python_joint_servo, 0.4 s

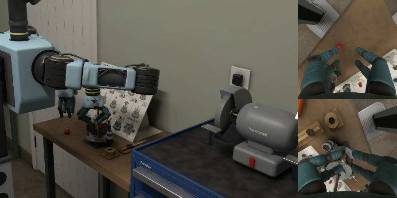R joints 84 41 -99 135 75 -83 -58, 304 -87 110, 4 2 -100, -89 45 -3, 19, tips 19 -18 109, 19 17 109, -19 17 109, -19 -17 109. L joints 97 49 -116 135 78 -72 -48, 315 140 90, 0 0 -100, 71 71 0, 38, tips 19 27 131, 19 -27 132, -19 -27 132, -19 27 131. Torso joints 730. Base. Camera -509 -1252 705, 66 68 -32, 73 -68 3
right.servo_j([1.464, 0.714, -1.736, 2.362, 1.304, -1.451, -1.004])
right.gripper.move(0.019)
right.move_thumb(0.019, -0.018, 0.109)
right.move_index(0.019, 0.017, 0.109)
right.move_middle(-0.019, 0.017, 0.109)
right.move_ring(-0.019, -0.017, 0.109)
left.servo_j([1.689, 0.853, -2.023, 2.360, 1.360, -1.262, -0.836])
left.gripper.move(0.038)
left.move_thumb(0.019, 0.027, 0.131)
left.move_index(0.019, -0.027, 0.132)
left.move_middle(-0.019, -0.027, 0.132)
left.move_ring(-0.019, 0.027, 0.131)
torso.move(0.730)
base.move(0.000, 0.000, 0.000)

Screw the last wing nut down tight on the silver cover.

right.servo_j([1.510, 0.808, -1.770, 2.357, 1.299, -1.342, -1.684])
right.gripper.move(0.017)
right.move_thumb(0.019, -0.017, 0.109)
right.move_index(0.019, 0.016, 0.109)
left.move_ring(-0.019, 0.027, 0.132)
